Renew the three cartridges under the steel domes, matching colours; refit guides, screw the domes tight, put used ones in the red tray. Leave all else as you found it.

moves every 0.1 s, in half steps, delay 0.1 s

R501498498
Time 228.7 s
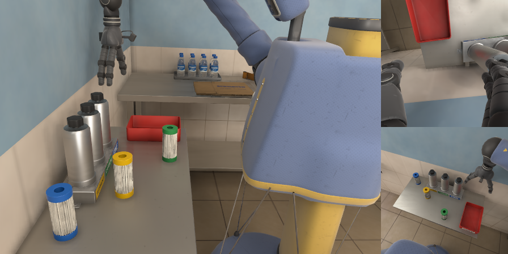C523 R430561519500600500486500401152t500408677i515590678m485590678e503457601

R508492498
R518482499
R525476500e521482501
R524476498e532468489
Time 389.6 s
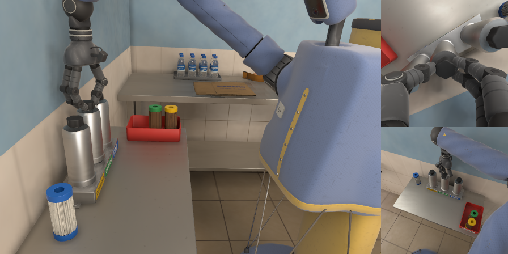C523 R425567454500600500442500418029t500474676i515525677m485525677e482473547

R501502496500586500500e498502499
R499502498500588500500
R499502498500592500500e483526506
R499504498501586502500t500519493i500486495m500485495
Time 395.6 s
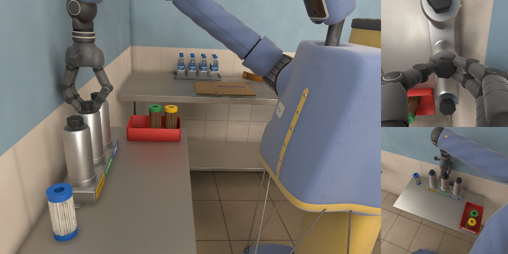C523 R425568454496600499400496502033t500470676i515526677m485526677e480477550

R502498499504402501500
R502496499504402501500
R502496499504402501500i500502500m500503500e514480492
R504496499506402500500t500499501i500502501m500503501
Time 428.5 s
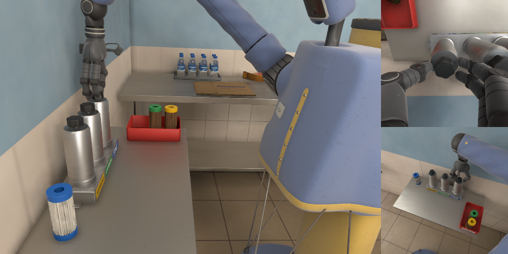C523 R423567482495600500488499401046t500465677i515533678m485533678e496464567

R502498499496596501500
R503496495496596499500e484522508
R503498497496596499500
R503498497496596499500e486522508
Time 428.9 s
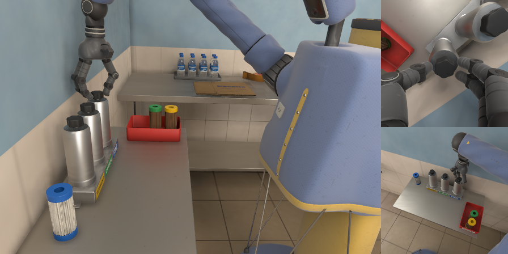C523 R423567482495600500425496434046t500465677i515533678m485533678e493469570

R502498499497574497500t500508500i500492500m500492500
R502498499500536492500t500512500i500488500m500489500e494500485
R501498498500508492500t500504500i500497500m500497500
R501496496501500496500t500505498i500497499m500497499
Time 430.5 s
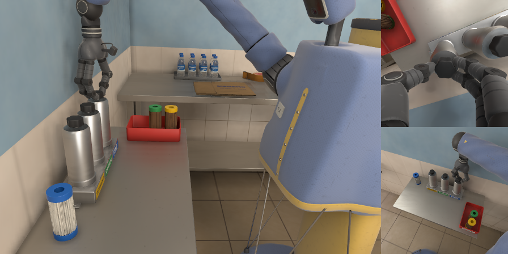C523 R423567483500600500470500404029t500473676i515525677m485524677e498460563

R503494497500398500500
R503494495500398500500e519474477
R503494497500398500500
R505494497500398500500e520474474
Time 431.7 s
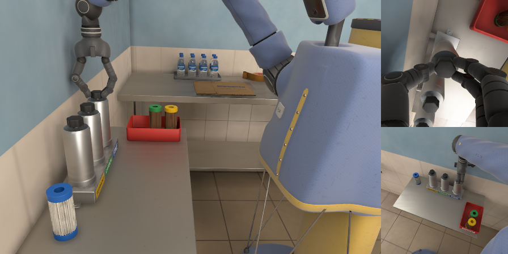C523 R423567482500600500592500539029t500473676i515525677m485524677e512444548

R504494499499432504500t500512497i500492498m500492498e497506511
R504496501500472508500t500499500i500501500m500501500e498508525
R504496501498526509500t500498500i500502500m500502500
R504496499497572505500t500498499i500503500m500503500
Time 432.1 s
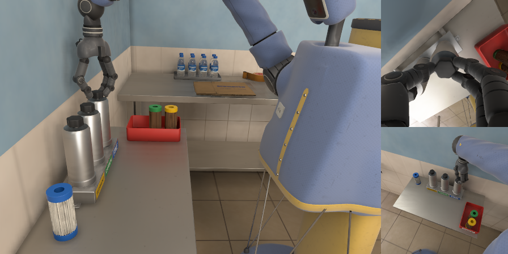C523 R423567482497600500563502578031t500471677i515525678m485524677e512444550

R502498499496596501500t500498499i500504500m500504500
R502498499496600499500t500496500i500505500m500506500e472530526
R501498498496600499500t500496500i500505500
R503496497496602501500e475528521
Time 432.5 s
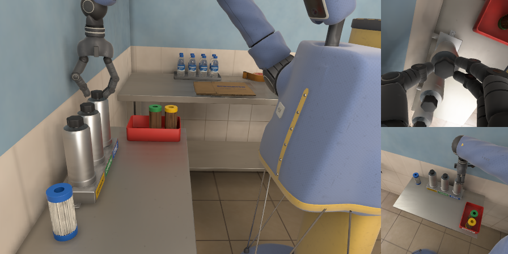C523 R423567483495600499597505525039t500467676i515530678m485529677e508449557

R503496497496602501500t500499500m500502500
R503498497496600499500m500502501e474530519
R502498499494600500500m500501501
R502498499496602499500e476530519
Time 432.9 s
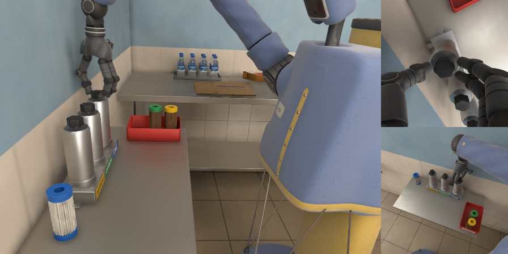C523 R423566482495600500587505451045t500465676i515533678m485533677e503455562

R502498499496600499500
R503498497496598499500e478526512
R503498497496596499500
R503496497496596501500e480526511
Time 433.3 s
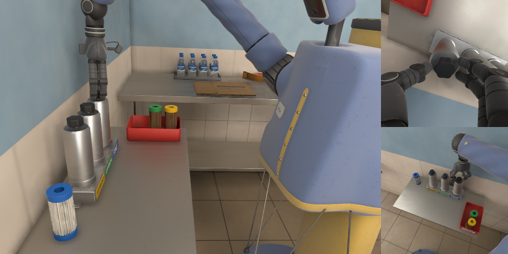C523 R423567483495600500529501404046t500465676i515533678m485533678e499461566

R501498498496596501500
R502496499496596499500e482524511
R502498499494596500500
R501498498496596501500e484524510
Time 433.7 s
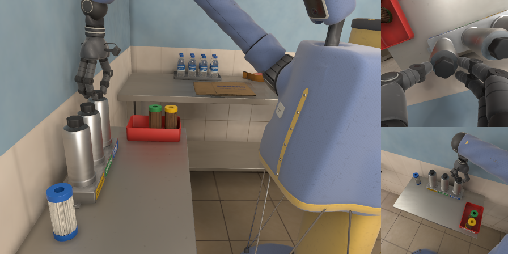C523 R423567483495600500458498409046t500465676i515533678m485533678e495466569

R503498497496596499500
R503498497496596499500e484524508
R502498499496584499500t500505500i500495500m500494500
R501496498498548494500t500511500i500489500m500488500e493504489
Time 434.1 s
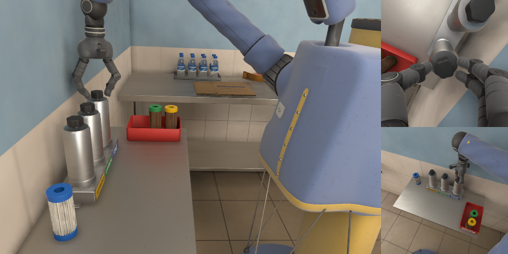C523 R423567482495600500408495460046t500465676i515533678m485533678e492470571

R501496498501516489500t500511500
Rt500503499i500498499m500497499e497492482
Rt500512495i500493497m500493497
R501498498500498500500t500523490i500485494m500485493
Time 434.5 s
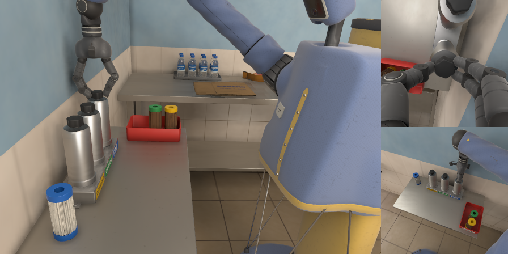C523 R423567482500600500402500481033t500470677i515526678m485525679e491470568

Rt500527489i500481494m500481493
R501496498t500528489i500480493m500480493
R501496498500488500500e509488494
R501496498500452500500e524464481
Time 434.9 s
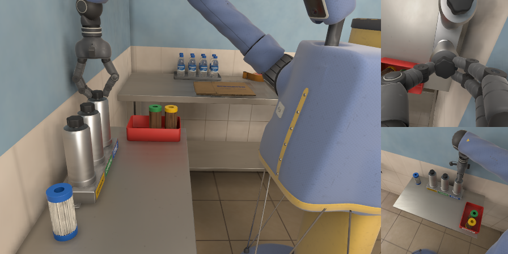C523 R423567483500600500402500479029t500472676i515525677m485524677e492468567

R501494498500418500500
R501494498500404500500e518474483
R501494498500404500500
R503494497500408500500
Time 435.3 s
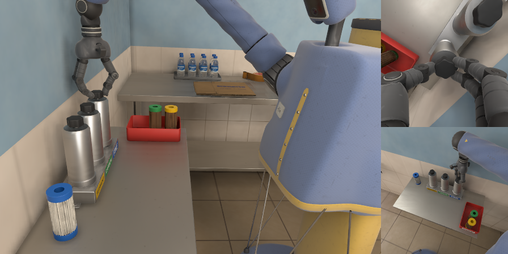C523 R423567483500600500424500435029t500472676i515525677m485524677e496462564

R503496497500412500500
R503494497500410500500
R503494497500404500500
R503494497500400500500e514478482
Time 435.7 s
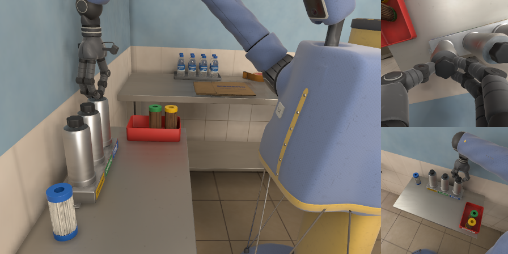C523 R423567483500600500483500401029t500472676i515525677m485524677e499459562

R503496497500400500500
R505494497500400500500e519476477
R505494497500398500500
R505496497500398500500e520474474
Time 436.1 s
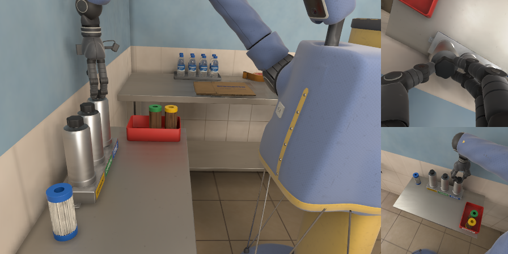C523 R423567482500600500556500417029t500472676i515525677m485524677e503453558

R506496498500398500500
R506496498500400500500e521476470
R504494499500400500500
R504496499500400500500
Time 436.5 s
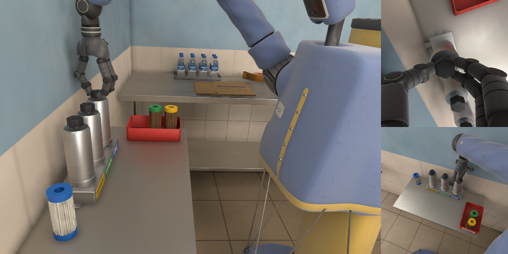C523 R423567482500600500598500479029t500472676i515525677m485524677e508447552

R504496499500402500500
R504494499500402500500e503494489
R504496499500404500500e494502502
R502494499500422500500e493506504
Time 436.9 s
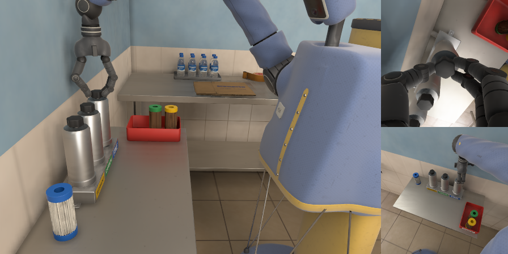C523 R423566482500600500586500551029t500473676i515525677m485524677e512443547

R502488499500460500500e493508506
R503486497e492508508
hold
hold
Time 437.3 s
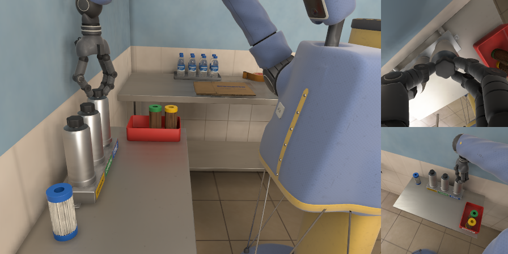C523 R423565482500600500562500578029t500473676i515525677m485524677e512444549

hold
R502470499e492508510
R502442499500504500500e490514523
R502426499500516500500e486518526
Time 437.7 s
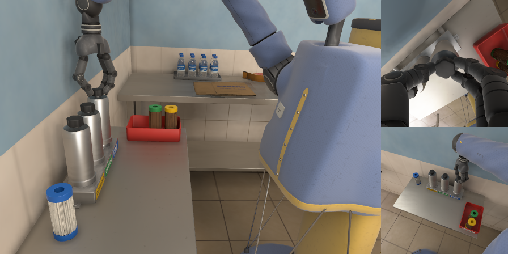C523 R423563482500600500563500578029t500473676i515525677m485524677e511444550

R501424498500530500500e481520522
R501424498502536499500e484514510
R503426497502536499500e498500492
R503426495502536499500e509488479
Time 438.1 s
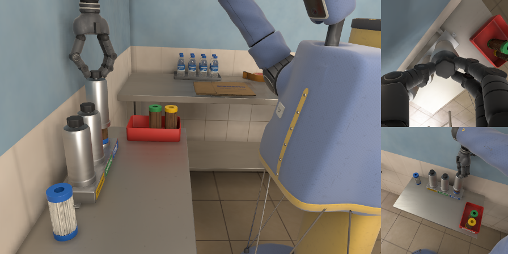C523 R423546483500600499578501562029t500473676i515525677m485524677e510447556

R503424497502536499500e513482472
R503426497502536499500e515482471
R505430497500536500500e517482469
R516440490500534500500e530472465
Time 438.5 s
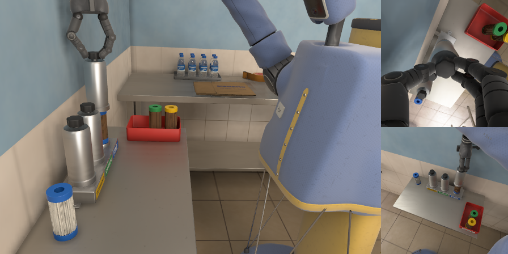C523 R423533482500600500591500542029t500473676i515525677m485524677e513444552

R532450481502532499500e532472471
R552470476502534499500e521486501
R563492479500536500500e510500529
R562516490500536500500e498512546
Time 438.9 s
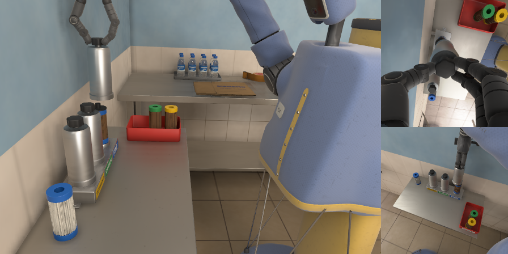C523 R430523479500600500599500517029t500473676i515525677m485524677e519438549

R556532500500534500500e489520553
R548546502499534498500e481528555
R540554504499536498500e476534552
R534556505500536500500e473536548
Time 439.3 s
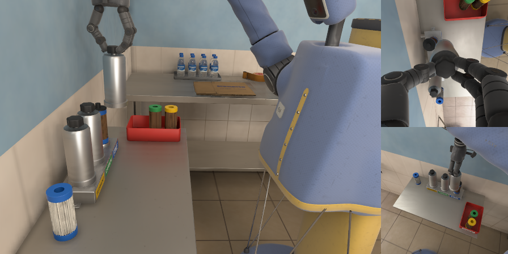C523 R441530479499600500599501490029t500473676i515525677m485524677e519442560

R529558509500536500500e470536545
R525560508499536498500e469538541
R520562507499536498500e468540535
R517562508500536500500e469540533
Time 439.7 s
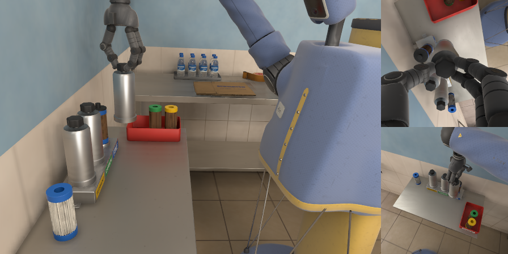C523 R447544480500600500593500463029t500473676i515525677m485524677e513449570

R514562507500536500500e470540528
R513562503500536500500e469540525
R511564501500536500500e466542521
R507564502500536500500e466540519
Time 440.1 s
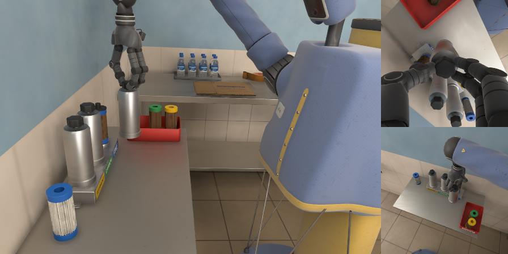C523 R450559482500600500579500439029t500473676i515525677m485524677e507458576

R505564503500532500500e467540517
R504554499498522501500e472536511
R503544497498510501500e479528507
R504528499500504500500
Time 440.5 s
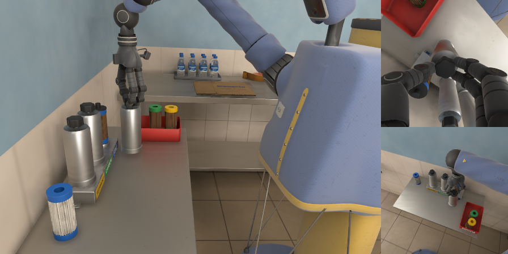C523 R451575483500600500562500422029t500473676i515525677m485524677e499467579

R504516499
R503506497
hold
hold
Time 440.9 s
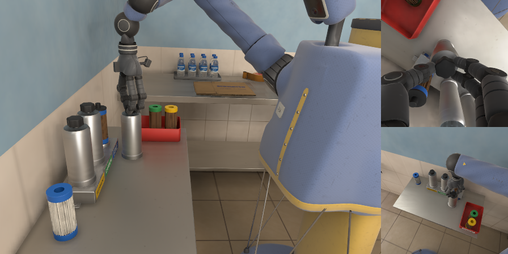C523 R451579483500600500561500421029t500473676i515525677m485524677e498468579

R501496498
hold
hold
hold
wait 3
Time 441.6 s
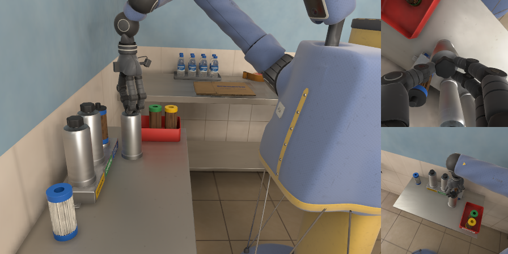C523 R451579483500600500562500421029t500473676i515525677m485524677e498468579

hold
R502500499500504500500t500519493i500485495m500486495
R502502499500508500500t500506498i500496499m500496499
Rt500499500i500501500m500501500
R503498497t500498500i500502500m500502500
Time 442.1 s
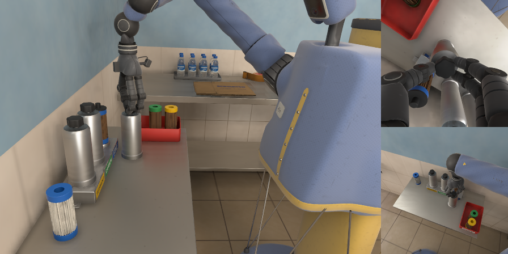C523 R451579483500600500559500419031t500472676i515526677m485525678e498468579

R503482497t500497500i500503500m500504500
R501464498t500496500i500505500m500506500
R489458499500498500500t500494500i500506500m500508500
R473464499500496500500
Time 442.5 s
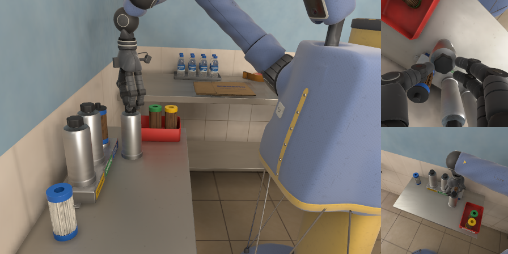C523 R450574483500600500559500419040t500467676i515530677m485530678e499467579

R448474497500492500500t500498501i500503501e495490474
R425484497500490500500t500496501i500506501m500505501e487494464
R415492497501490502500t500490500i500511500m500510500e479502458
R417496499501490502500i500510500e475506459
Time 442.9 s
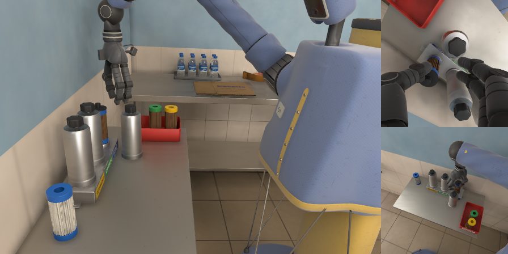C523 R437570483501600499564499423051t500462677i515536678m485536678e499464574

R432498499501492502500m500507500
R452498498501494502500t500498500
R477498498
hold
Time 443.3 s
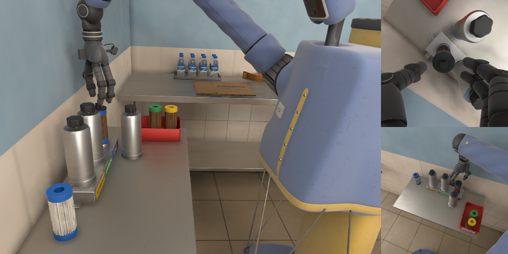C523 R423570483501600500568499427067t500454676i515544678m485544678e494465566

hold
R502498499
hold
R501498498
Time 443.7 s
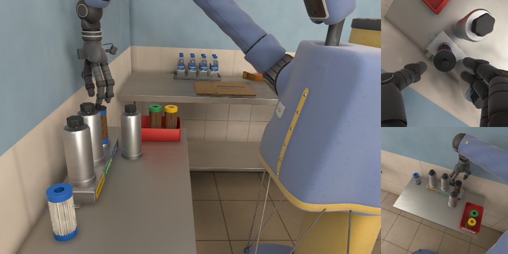C523 R423570483500600500568500427067t500454676i515544678m485544678e494465566

R501504498
R501518498
R499536498
R501550498
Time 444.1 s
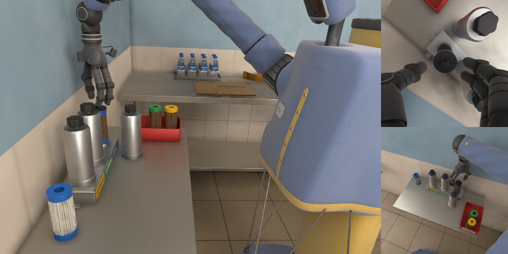C523 R423573483500600500568500427067t500454676i515544678m485544678e493467566

R502546499e483524505
R502528499501498502500
R504512499t500508500i500492500m500492500
R504504499t500512500i500488500m500488500
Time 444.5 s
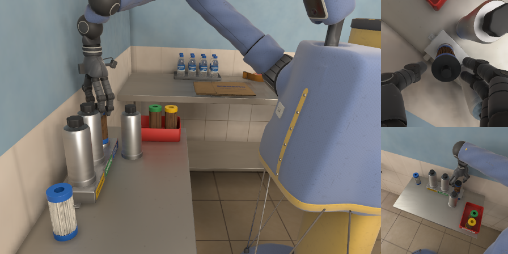C523 R422582483500600500569500427067t500454676i515544678m485544678e490471567

Rt500512500i500488500m500488500
Rt500503500i500498500m500498500
Rt500503499i500498499m500498499
Rt500508497i500494498m500494498
Rt500514496i500489497m500489497
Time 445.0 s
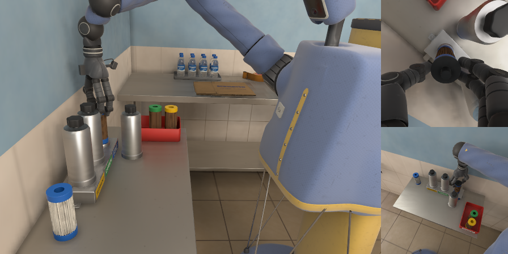C523 R423582483500600500569500427045t500466676i515534678m485534678e490471567

R501486498
R503464497t500513497i500488498m500489498
R508454506500502500500
R515460519500506500500
R528474542500510500500
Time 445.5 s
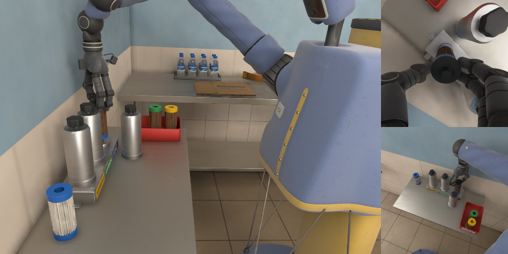C523 R423577483500600500568500427044t500466676i515533678m485533678e492469568

R540484566500516500500e533498564
R550494582500518500500e540504581
R553498585502518499500e541510584
R553502585501518498500e540516583
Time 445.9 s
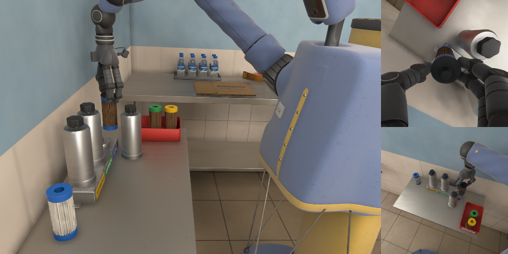C523 R431574497499600499560500420044t500466676i515533678m485532678e500468582

R551502584501518498500e542520582
R551504584502518499500e544522582
R553504585502518499500e548526581
R546504575502516499500e545524571
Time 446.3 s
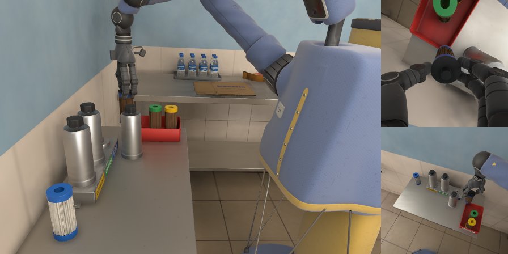C523 R442575516499600500548500413044t500466676i515533678m485532678e510472601

R538504560501512498500e535522555
R524502537501508498500e522516536
R512498513
hold
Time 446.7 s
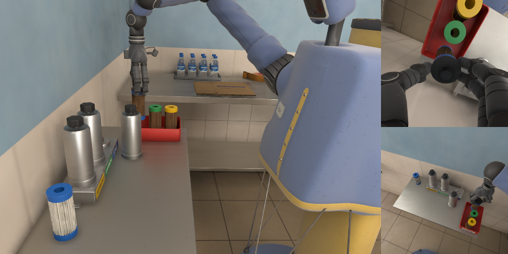C523 R450577529500600499540500408044t500466676i515533678m485532678e519476613

hold
hold
R502516499
R502536499
